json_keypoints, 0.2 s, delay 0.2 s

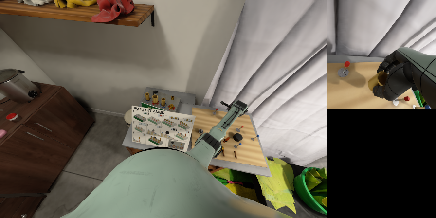R 572 -562 870, 0 0 -100, 57 -82 0, 38, tips 20 27 149, 30 82 150, 8 84 150, -13 49 71. Base. Camera 103 27 1628, 60 -6 -80, -7 -100 2
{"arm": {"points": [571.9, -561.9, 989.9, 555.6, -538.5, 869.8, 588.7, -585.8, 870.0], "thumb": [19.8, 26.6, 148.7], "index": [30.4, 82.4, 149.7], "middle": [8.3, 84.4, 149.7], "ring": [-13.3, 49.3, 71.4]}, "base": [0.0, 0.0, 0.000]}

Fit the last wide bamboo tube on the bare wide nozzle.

{"arm": {"points": [594.7, -485.2, 1028.7, 581.0, -468.9, 908.7, 608.2, -501.5, 908.7], "thumb": [19.8, 45.2, 144.6], "index": [29.5, 74.3, 147.6], "middle": [8.3, 73.9, 146.7], "ring": [-13.3, 50.8, 67.5]}}
